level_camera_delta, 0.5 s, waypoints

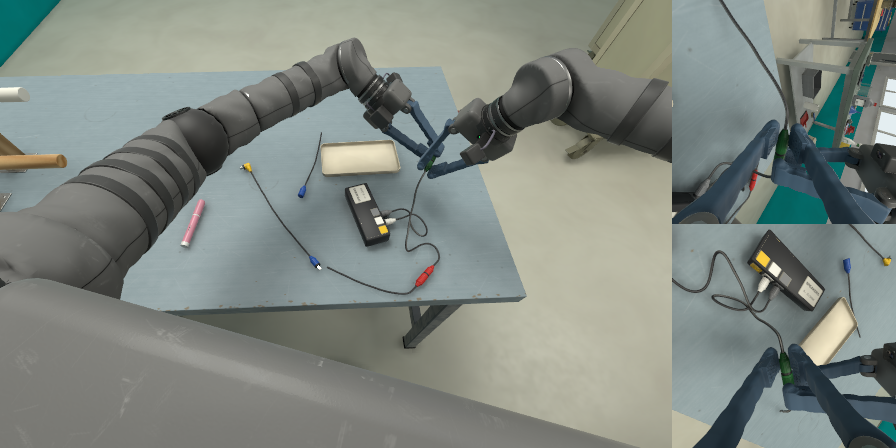R 194 486 442, -41 88 22, -78 -47 41, 12. L 207 487 485, 75 52 -41, 45 -85 -28, 13. Camera 612, 0 85 53, 100 0 0

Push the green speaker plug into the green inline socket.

R499500499500500500488 L492495502500500500515
